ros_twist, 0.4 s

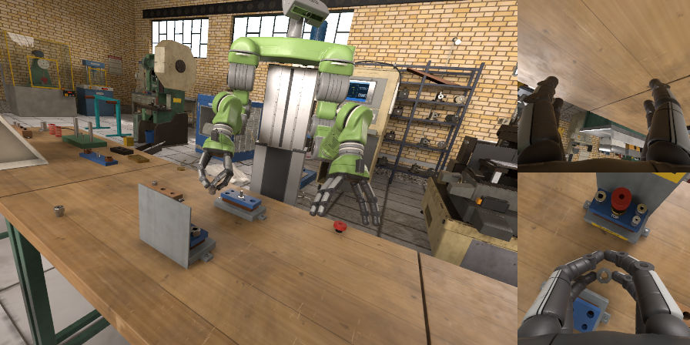R 554 -82 116, 49 10 -87, 21 -98 1, 0, tips 18 -6 146, 18 7 147, -18 19 146, -18 -19 146. L 589 291 130, 46 9 -88, -41 90 -13, 126, tips 18 75 147, 18 -75 147, -18 -74 147, -18 74 146. Base. Camera 1145 196 375, -93 -22 -30, -27 95 13

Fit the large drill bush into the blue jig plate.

right_twist: {linear: {x: -0.142, y: 0.189, z: -0.015}, angular: {x: -0.01, y: -0.01, z: 0.40}}
right_gripper: {position: 0.000}
right_thumb: {thumb_x: 0.000, thumb_y: -0.004, thumb_z: -0.002}
right_index: {index_x: 0.000, index_y: 0.000, index_z: 0.000}
right_middle: {middle_x: 0.000, middle_y: 0.000, middle_z: 0.000}
right_ring: {ring_x: 0.000, ring_y: 0.000, ring_z: 0.000}
left_twist: {linear: {x: 0.000, y: 0.000, z: 0.000}, angular: {x: 0.00, y: 0.00, z: 0.00}}
left_gripper: {position: 0.126}
left_thumb: {thumb_x: 0.000, thumb_y: 0.000, thumb_z: 0.000}
left_index: {index_x: 0.000, index_y: 0.000, index_z: 0.000}
left_middle: {middle_x: 0.000, middle_y: 0.000, middle_z: 0.000}
left_ring: {ring_x: 0.000, ring_y: 0.000, ring_z: 0.000}
cmd_vel: {linear: {x: 0.000, y: 0.000}, angular: {z: 0.000}}
